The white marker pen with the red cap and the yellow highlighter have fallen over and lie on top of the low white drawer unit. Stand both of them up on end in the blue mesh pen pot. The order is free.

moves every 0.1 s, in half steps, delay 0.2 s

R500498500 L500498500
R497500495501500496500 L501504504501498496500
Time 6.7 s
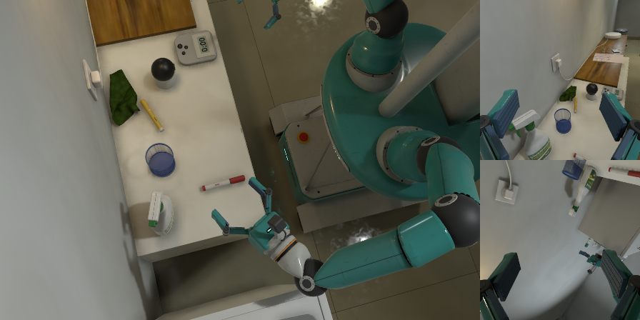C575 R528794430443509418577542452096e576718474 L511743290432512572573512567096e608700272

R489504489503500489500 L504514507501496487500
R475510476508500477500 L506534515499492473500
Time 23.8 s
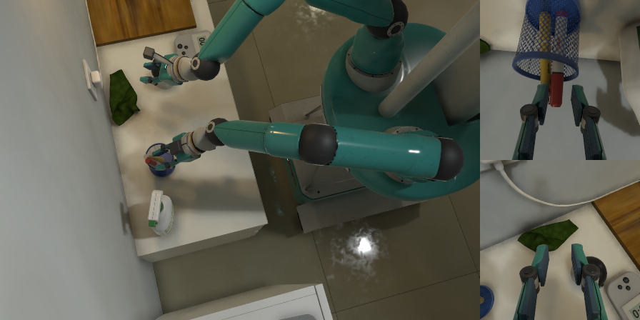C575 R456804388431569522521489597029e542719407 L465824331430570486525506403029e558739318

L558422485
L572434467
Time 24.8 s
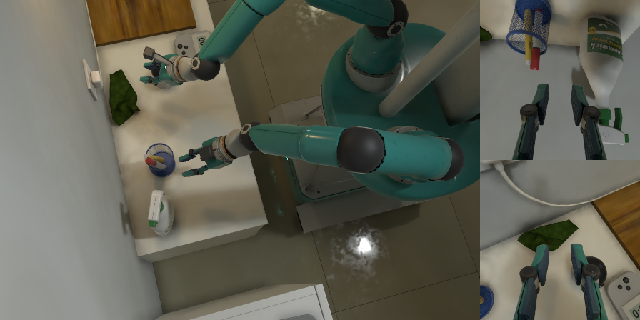C575 R456804388431569522521489597029e542719407 L485805322429569486525506403029e571713308

hold
hold
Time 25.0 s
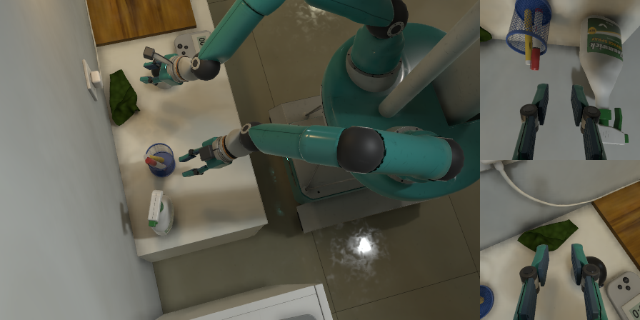C575 R456804388431569522521489597029e542719407 L485805322429569486525506403029e571713308

hold
hold
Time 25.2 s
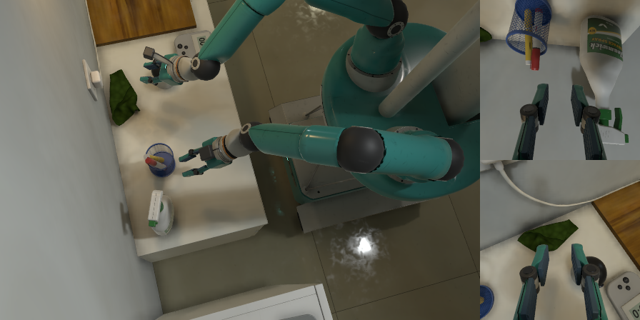C575 R456804388431569522521489597029e542719407 L485805322429569486525506403029e571713308

hold
hold
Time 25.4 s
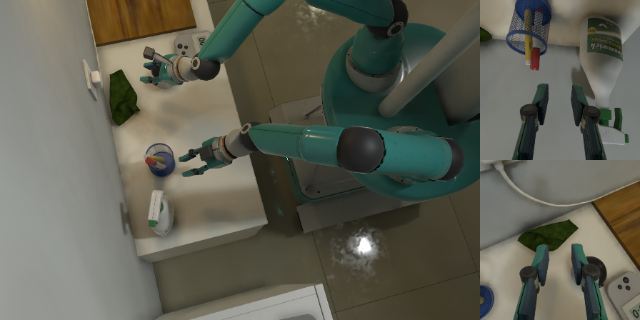C575 R456804388431569522521489597029e542719407 L485805322429569486525506403029e571713308

done
